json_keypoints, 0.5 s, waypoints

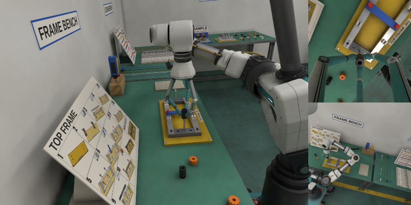R 421 -45 102, -1 2 -100, -99 -17 1, 17, tips 0 -14 199, 12 7 200, -14 8 199. Base. Camera 447 649 510, 11 -88 -46, -99 -8 -7
{"arm": {"points": [422.5, -47.2, 221.9, 438.8, -42.1, 101.7, 402.6, -48.3, 102.1], "thumb": [0.0, -14.3, 199.0], "index": [12.0, 7.3, 199.7], "middle": [-13.6, 8.2, 199.4]}, "base": [0.0, 0.0, 0.000]}

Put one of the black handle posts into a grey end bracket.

{"arm": {"points": [422.8, -46.6, 217.2, 431.9, -43.0, 97.1, 410.1, -46.7, 97.4], "thumb": [0.0, -9.3, 197.7], "index": [3.0, 3.9, 197.1], "middle": [-3.8, 3.0, 196.3]}, "base": [-0.1, 0.0, 0.000]}
